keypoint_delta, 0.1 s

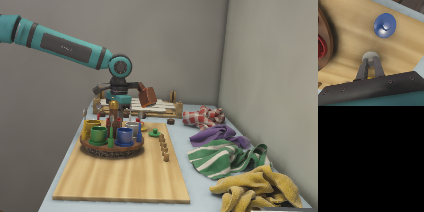R -130 392 1376, 0 100 0, -58 0 82, 17. Camera 428, 1 22 98, 100 -7 0

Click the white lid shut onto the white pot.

R500500499491500515511501487
